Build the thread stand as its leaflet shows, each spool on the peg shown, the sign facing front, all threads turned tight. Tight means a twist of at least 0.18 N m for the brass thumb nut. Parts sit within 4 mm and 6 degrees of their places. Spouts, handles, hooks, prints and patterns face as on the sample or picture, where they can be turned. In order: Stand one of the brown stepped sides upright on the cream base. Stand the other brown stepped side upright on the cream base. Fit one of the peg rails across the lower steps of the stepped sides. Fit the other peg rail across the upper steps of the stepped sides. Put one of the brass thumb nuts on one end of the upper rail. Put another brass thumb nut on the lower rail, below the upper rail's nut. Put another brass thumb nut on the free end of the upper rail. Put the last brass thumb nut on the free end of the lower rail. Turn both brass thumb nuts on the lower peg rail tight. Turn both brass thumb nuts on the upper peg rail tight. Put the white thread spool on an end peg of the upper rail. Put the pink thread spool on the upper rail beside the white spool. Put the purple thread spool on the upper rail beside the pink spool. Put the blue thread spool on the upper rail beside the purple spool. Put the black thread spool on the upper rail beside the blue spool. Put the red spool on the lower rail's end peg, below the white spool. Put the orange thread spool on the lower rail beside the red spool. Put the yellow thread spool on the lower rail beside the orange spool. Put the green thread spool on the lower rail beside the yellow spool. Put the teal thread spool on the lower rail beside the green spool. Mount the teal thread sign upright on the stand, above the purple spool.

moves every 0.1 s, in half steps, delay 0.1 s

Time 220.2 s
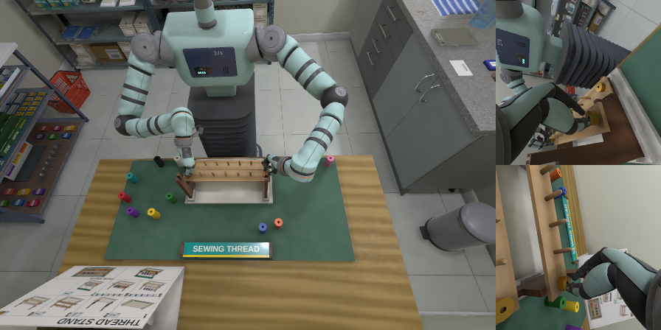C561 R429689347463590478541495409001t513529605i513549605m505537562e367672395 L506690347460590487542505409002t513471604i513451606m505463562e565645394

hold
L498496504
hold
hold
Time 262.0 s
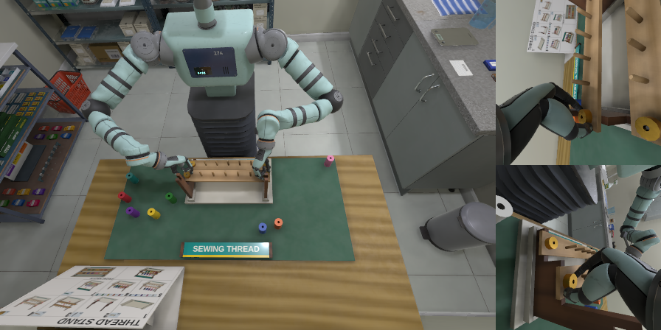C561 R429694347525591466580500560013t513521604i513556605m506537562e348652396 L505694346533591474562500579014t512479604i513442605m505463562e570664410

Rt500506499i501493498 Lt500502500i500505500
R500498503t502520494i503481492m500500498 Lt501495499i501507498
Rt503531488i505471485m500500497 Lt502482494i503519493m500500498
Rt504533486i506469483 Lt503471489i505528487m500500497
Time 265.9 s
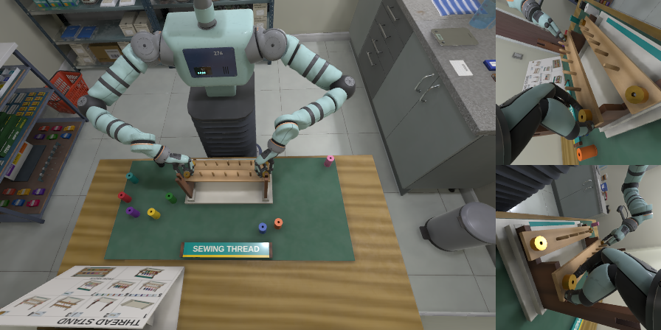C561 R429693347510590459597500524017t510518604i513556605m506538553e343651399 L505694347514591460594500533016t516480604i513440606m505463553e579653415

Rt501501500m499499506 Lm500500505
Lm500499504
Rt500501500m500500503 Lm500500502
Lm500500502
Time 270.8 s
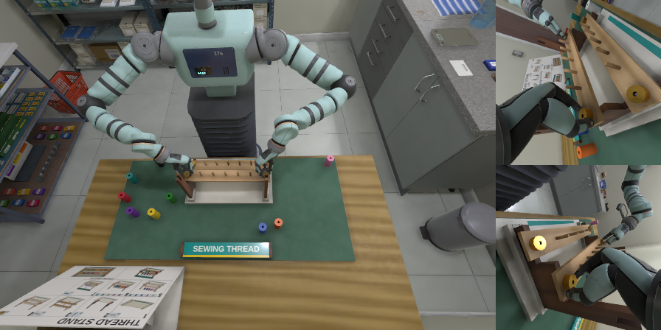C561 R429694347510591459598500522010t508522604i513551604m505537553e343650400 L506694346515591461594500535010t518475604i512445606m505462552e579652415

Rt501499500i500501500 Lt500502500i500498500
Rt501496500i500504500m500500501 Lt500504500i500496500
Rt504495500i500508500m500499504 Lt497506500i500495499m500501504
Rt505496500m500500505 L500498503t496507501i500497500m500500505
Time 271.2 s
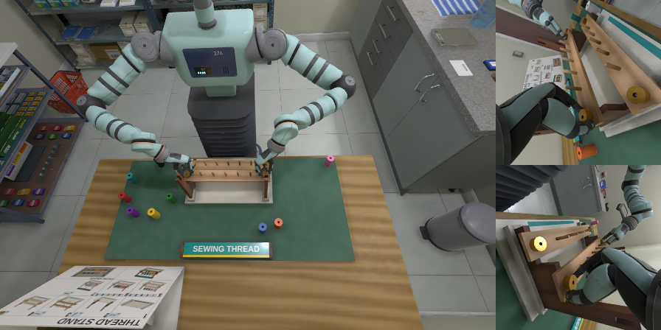C561 R429694348509590458598500522014t508519604i513554605m505537553e343650400 L505694346515591461594500535014t517478604i512442606m505462552e579652415

Rt504499500m500500506 Lt496504501m500500505
Rt502501500m500500505 Lt497501500m500500505
Rm500500504 Lt499499500m500501504
Ri499500501m500500503 Lm500500502
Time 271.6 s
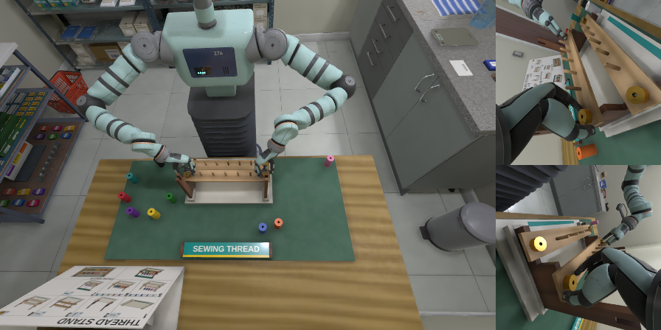C561 R429694348509590458598500522020t512516604i513561605m505537559e343650400 L505694347515591461594500535021t513484605i512439606m505462558e579652415

Lm500500502
hold
R499498501500498500500
R497498503500488500500 Lm500500501
R497496506500474503500
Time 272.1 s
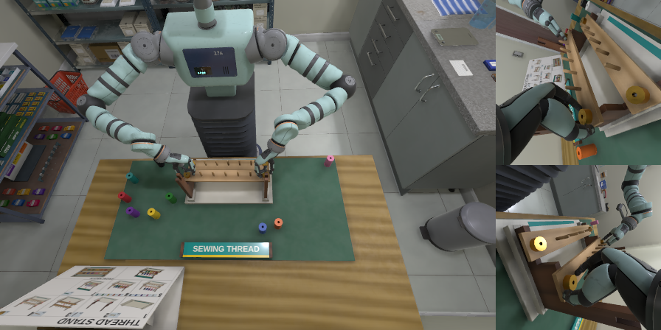C561 R429694347510591459598500522020t512517604i513561606m505537562e343650400 L505694347515591461594500535020t513483605i512439606m505463561e579652415

R496496504499464501500
R497496503500462500500
R497496503500468500500
R499496501500480500500
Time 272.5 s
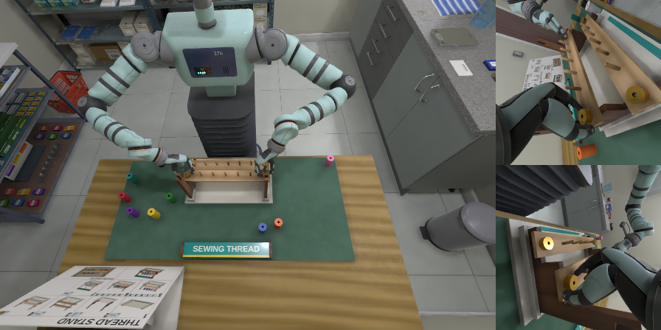C561 R428694348519591462589501545020t512517604i513561606m505537562e345650398 L505694347515591461594500535019t513483605i512439606m505463562e579652415

R499498501500490500500
hold
hold
Rt500501501i500497500
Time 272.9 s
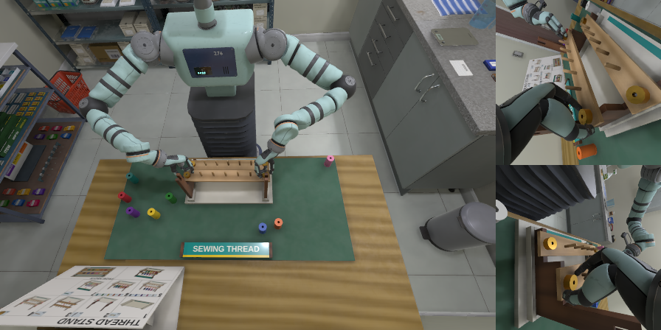C561 R428693348523590464584500554020t512517604i513561606m505537562e346651397 L505694347515591461594500535019t513483605i512439606m505463562e579652415

R498498504t500504501i500494500
Rt500505500i500493499
Rt500506500i500493500
Rt500501500i500494500
R500496503t501507498i501494498
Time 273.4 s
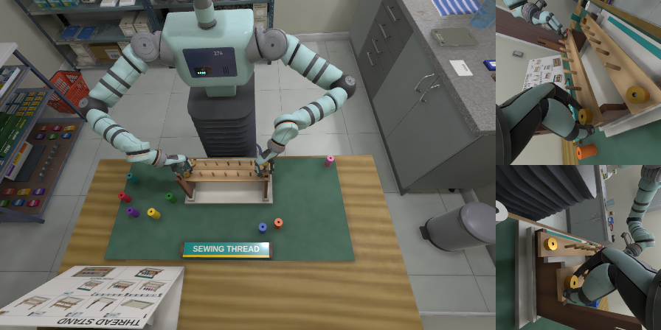C561 R428694348522591464584500554013t512520605i513555605m505537562e346651397 L505694347515591461594500535019t513483605i512439606m505463562e579652415

Rt502520494i503482493m500500498
Rt504532487i506472486m500500497
Rt504534485i506470484
Rt504535484i506469483m500500497
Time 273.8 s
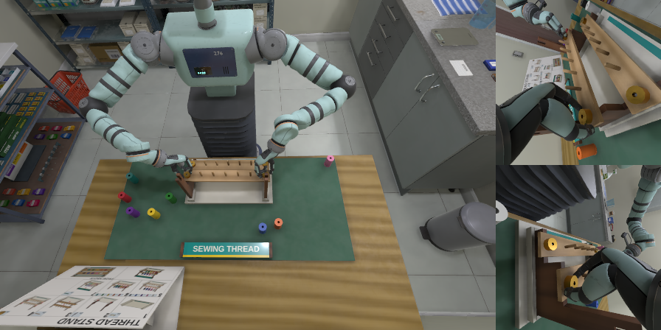C561 R428694348522591464584500554010t513522604i513553605m506537560e346651397 L505694347515591461594500535019t513483605i512439606m505463562e579652415

hold
Rt503531487i505472486m500500497
Rt501525491i504477490
Rt501527488i504474487m500500497
Rt502531486i506472485
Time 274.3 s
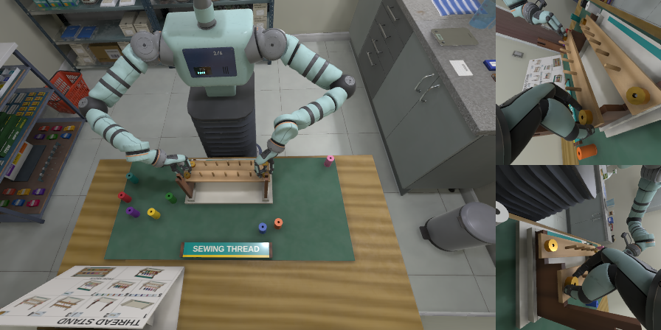C561 R428694349522591464584500554008t514524604i513552605m506537556e345651397 L505694347515591461594500535019t513483605i512439606m505463562e579652415

Rt502532485i506470484m500500498
R503496500500504500500m500500498
R504496502500526500500m500501498
R506498503500546500500
R504498502500536500500
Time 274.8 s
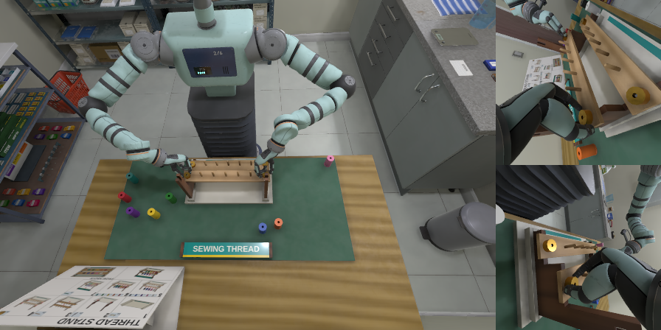C561 R428694349519591462589500546008t514524604i514551605m506537553e344650398 L505694347515591461594500535019t513483605i512439606m505463562e579652415

hold
hold
R503496497
R501498501
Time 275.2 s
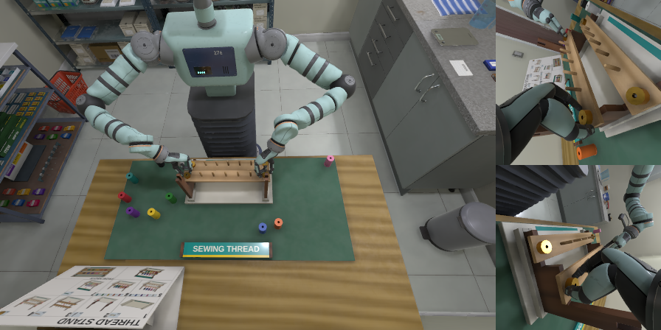C561 R428694349513591460595500532008t512524604i514550605m506538553e343650399 L505694347515591461594500535019t513483605i512439606m505463562e579652415

hold
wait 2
R501498501t505533485i505473485
hold
hold
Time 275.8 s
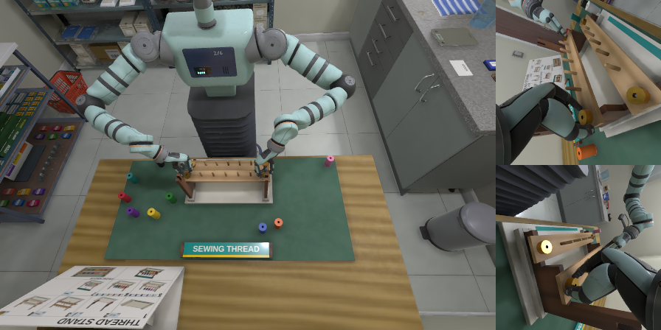C561 R428694349513591460595500532008t512524604i514550604m506538553e343650400 L505694347515591461594500535019t513483605i512439606m505463562e579652415

R501496501
Rt505532486i505474486
Rt502516495i502486495
Rt500499500i500501500
hold
Rt500499500i500502500
Rt500499500i500502500
Rt500498499i500503500
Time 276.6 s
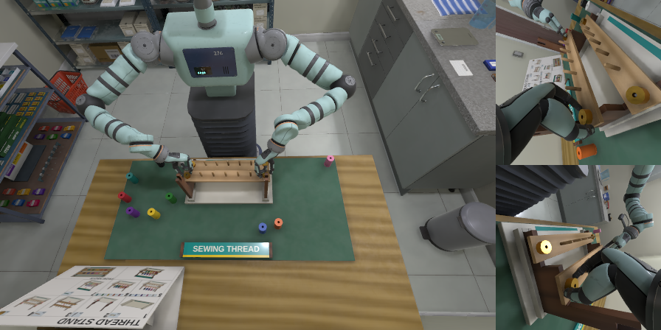C561 R428694349513591460595500532012t512520605i514552605m506538553e343649400 L505694347515591461594500535019t513483605i512439606m505463562e579652415

Rt501495499i500508500m500499504
Rt501496500m500500505
Rt500498500i499505500m500500505
Rt500500501m500500505
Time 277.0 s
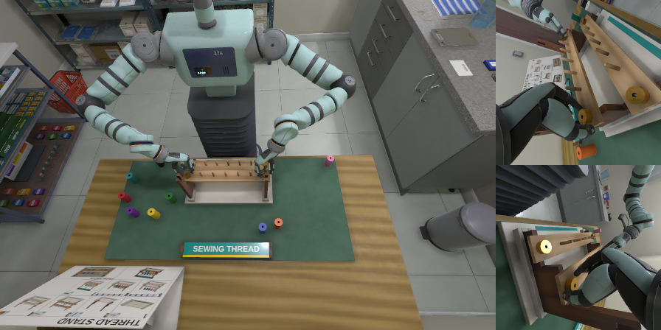C561 R428694349513591460595500532020t513516604i514560605m506538556e343649400 L505694347515591461594500535019t513483605i512439606m505463562e579652415

Ri499501500m500499504
Rm500499504
Rt500501500
hold
hold
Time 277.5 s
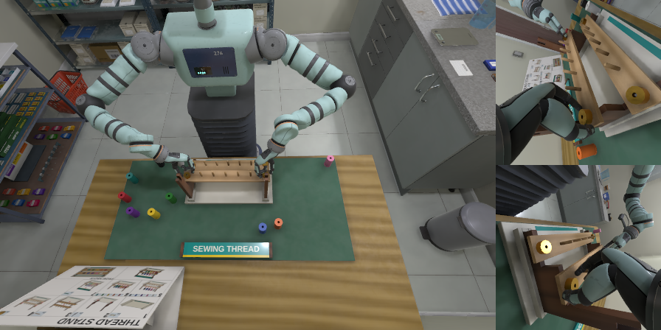C561 R428694349513591460595500532019t512517605i513561605m506537562e343649400 L505694347515591461594500535019t513483605i512439606m505463562e579652415

R500498500500492500500
R500498494500480500500
R502496493500476500500
R500496497499478499500
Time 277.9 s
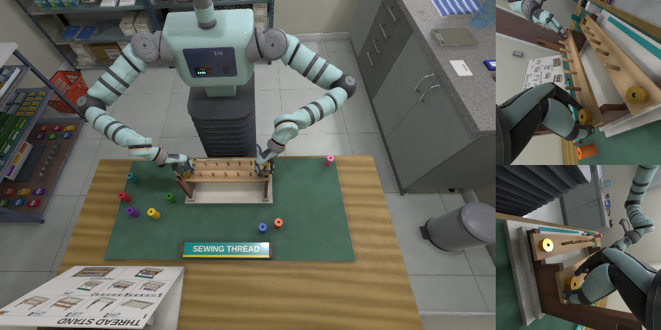C561 R428694348517591462591500541019t512517605i512561605m506537562e344650399 L505694347515591461594500535019t513483605i512439606m505463562e579652415

R499496501499484499500
hold
hold
Rt500501500i500501501
Rt500506500i500496501
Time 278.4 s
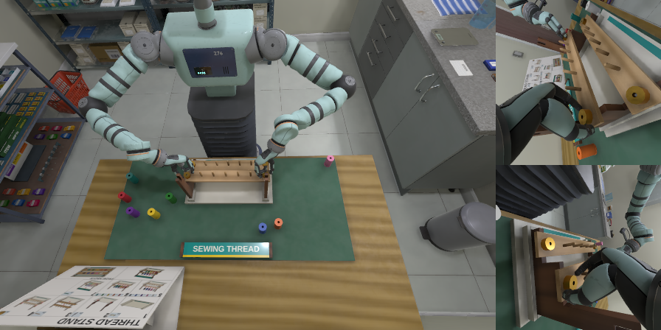C561 R428693348521590463587500549019t512517605i512561605m506537562e345650397 L505694347515591461594500535019t513483605i512439606m505463562e579652415

Ri500496500
Rt500503500i500494500
Rt500499500i500493500
hold
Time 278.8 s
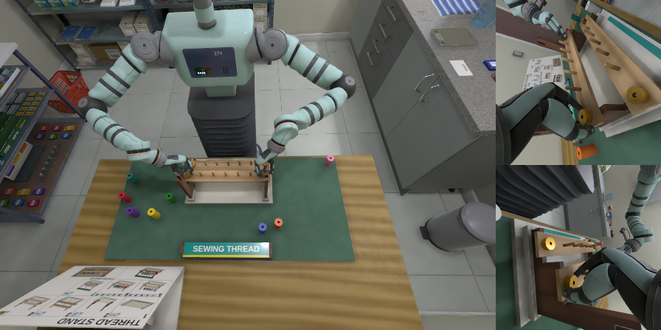C561 R428693348521591463587500549014t513520605i513557606m506537562e345650397 L505694346515591461594500535019t513483605i512439606m505463562e579652415

Ri501493500
Rt501512497i501491497
Rt503525492i504480491m500500498
Rt504536485i506471484m500500497
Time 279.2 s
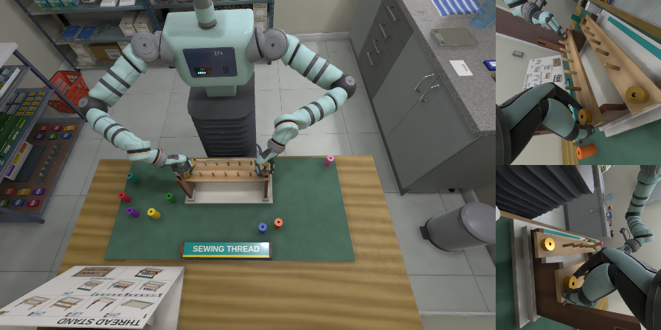C561 R429693348521591463587500549013t513520605i513553606m506537562e345650397 L505694347515591461594500535019t513483605i512439606m505463562e579652415

Rt504536484i506469483
Rm500500497
Rt504530488i505472486m500500497
R498496504t505533485i506469483
Rm500500497
